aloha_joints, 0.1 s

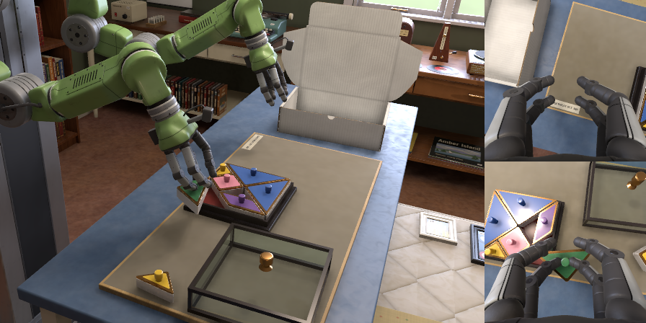R joints -6 -30 82 65 36 -108 120, 558 -135 122, 48 9 -88, 19 -98 1, 26, tips 18 -21 147, 18 21 147, -18 13 147, -18 -13 146. L joints 14 -16 79 62 138 122 -132, 569 318 162, 42 11 -90, 24 -97 0, 34, tips 18 25 146, 18 -25 147, -18 -25 147, -18 25 147. Torso joints 737. Base. Camera 934 -919 620, -31 83 -46, 92 38 6
[0.242, -0.276, 1.374, 1.075, 2.405, 2.132, -2.307, 0.27, 0.018, 0.025, 0.146, 0.018, -0.025, 0.147, -0.018, -0.025, 0.147, -0.018, 0.025, 0.147, -0.112, -0.518, 1.435, 1.138, 0.633, -1.880, 2.093, 0.21, 0.018, -0.021, 0.147, 0.018, 0.021, 0.147, -0.018, 0.013, 0.147, -0.018, -0.013, 0.146, 0.737, 0.000, 0.000, 0.000]

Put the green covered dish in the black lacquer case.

[0.242, -0.276, 1.374, 1.075, 2.405, 2.132, -2.307, 0.27, 0.018, 0.025, 0.146, 0.018, -0.025, 0.147, -0.018, -0.025, 0.147, -0.018, 0.024, 0.146, -0.122, -0.494, 1.427, 1.120, 0.716, -1.886, 1.965, 0.21, 0.018, -0.021, 0.147, 0.018, 0.021, 0.146, -0.018, -0.002, 0.140, -0.018, 0.002, 0.140, 0.737, 0.000, 0.000, 0.000]
